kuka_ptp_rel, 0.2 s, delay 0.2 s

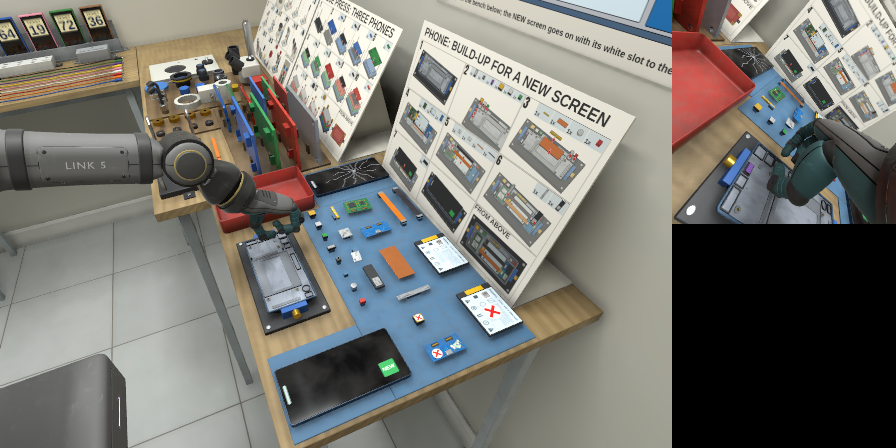R joints 81 -63 104 103 53 36 19, 456 291 37, 0 -1 -100, 99 -12 0, 5, tips 14 27 91, 15 52 91, 5 36 62. Torso joints 477. Base. Camera 366 -216 508, 26 70 -66, 92 -39 -5

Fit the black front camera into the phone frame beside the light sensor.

PTP_REL {A1 6.98, A2 1.02, A3 3.42, A4 -1.60, A5 1.75, A6 -2.26, A7 -5.52}
GRIP(5.1)
